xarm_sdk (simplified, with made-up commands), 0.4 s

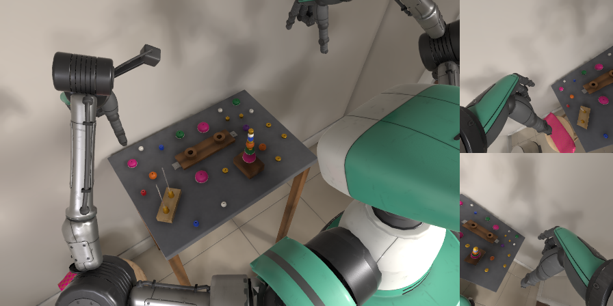R 466 -173 410, 0 0 -100, 100 0 0, 70, tips 15 -11 123, 15 104 124, 6 43 75, -10 40 67, -21 39 60. L 525 294 372, 0 0 -100, -100 0 0, 70, tips 15 11 123, 15 -104 124, 6 -44 74, -10 -40 66, -21 -39 59. Base. Camera 39 348 841, 48 -34 -81, -59 -81 -1
right.set_servo_cartesian([466.1, -173.2, 409.9, 179.9, 0.0, 90.0])
right.set_gripper_position(616)
right.move_thumb(15.2, -11.0, 123.4)
right.move_index(15.4, 103.8, 124.3)
right.move_middle(5.8, 43.4, 74.9)
right.move_ring(-9.9, 40.0, 66.7)
right.move_little(-21.1, 39.0, 60.5)
left.set_servo_cartesian([524.9, 294.2, 372.2, 179.9, -0.1, -90.0])
left.set_gripper_position(619)
left.move_thumb(15.2, 11.0, 123.4)
left.move_index(15.4, -104.2, 124.2)
left.move_middle(6.0, -43.7, 74.4)
left.move_ring(-9.8, -39.8, 66.4)
left.move_little(-21.1, -38.7, 59.4)
base.move(0.0, 0.0, 0.0)

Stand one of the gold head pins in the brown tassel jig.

right.set_servo_cartesian([470.8, -140.1, 397.6, 180.1, -2.3, 89.2])
right.set_gripper_position(378)
right.move_thumb(15.3, 7.2, 124.8)
right.move_index(15.4, 84.3, 125.6)
right.move_middle(5.8, 43.2, 74.8)
right.move_ring(-9.9, 40.0, 65.6)
right.move_little(-20.7, 39.2, 59.3)
left.set_servo_cartesian([520.9, 311.6, 359.2, 180.2, -4.8, -90.0])
left.set_gripper_position(382)
left.move_thumb(15.4, -7.0, 124.8)
left.move_index(15.4, -84.7, 125.6)
left.move_middle(5.7, -43.2, 74.7)
left.move_ring(-9.9, -39.9, 66.1)
left.move_little(-20.9, -38.7, 59.4)
base.move(0.2, 0.0, 0.0)
